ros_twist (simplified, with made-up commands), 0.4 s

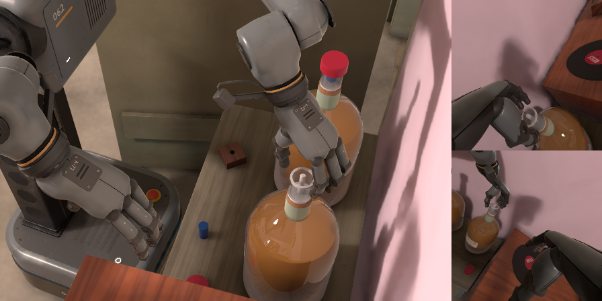R 431 -427 456, 0 0 -100, 100 0 0, 96, tips 17 -13 122, 29 106 124, 6 107 125, -18 107 121. L 637 -214 378, 1 0 -100, -91 41 -1, 54, tips 17 -11 124, 27 -82 125, 6 -82 125, -16 -82 121. Camera 724 -774 1182, -21 56 -80, 93 36 0

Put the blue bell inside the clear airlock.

right_twist: {linear: {x: 0.000, y: 0.000, z: 0.000}, angular: {x: 0.00, y: 0.00, z: 0.00}}
right_gripper: {position: 0.096}
right_thumb: {thumb_x: 0.000, thumb_y: 0.000, thumb_z: 0.000}
right_index: {index_x: 0.000, index_y: 0.000, index_z: 0.000}
right_middle: {middle_x: 0.000, middle_y: 0.000, middle_z: 0.000}
right_ring: {ring_x: 0.000, ring_y: 0.000, ring_z: 0.000}
left_twist: {linear: {x: -0.147, y: 0.011, z: 0.024}, angular: {x: -0.04, y: -0.07, z: -0.10}}
left_gripper: {position: 0.042}
left_thumb: {thumb_x: 0.000, thumb_y: -0.017, thumb_z: 0.000}
left_index: {index_x: -0.001, index_y: 0.013, index_z: 0.000}
left_middle: {middle_x: 0.000, middle_y: 0.013, middle_z: 0.000}
left_ring: {ring_x: 0.000, ring_y: 0.013, ring_z: 0.000}
